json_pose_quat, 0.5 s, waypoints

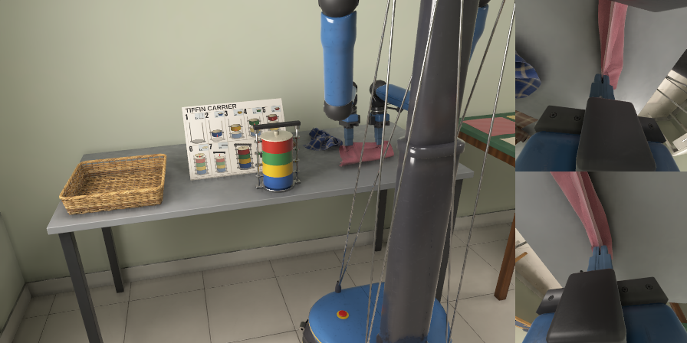R 415 -131 73, -18 -1 -98, 98 -1 -18, 2. L 415 9 86, -17 0 -98, -98 1 17, 2. Base. Camera -1108 702 715, 89 -17 -42, -21 -98 -4
{"right": {"position": [0.415, -0.131, 0.073], "rotation": [0.060, -0.709, -0.700, 0.065], "gripper": 0.002}, "left": {"position": [0.415, 0.009, 0.086], "rotation": [0.062, 0.701, -0.708, -0.061], "gripper": 0.002}, "base": [0.000, 0.000, 0.000]}

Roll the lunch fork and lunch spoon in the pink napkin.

{"right": {"position": [0.431, -0.132, 0.036], "rotation": [0.057, -0.710, -0.700, 0.058], "gripper": 0.000}, "left": {"position": [0.431, 0.009, 0.039], "rotation": [0.056, 0.702, -0.708, -0.057], "gripper": 0.000}}
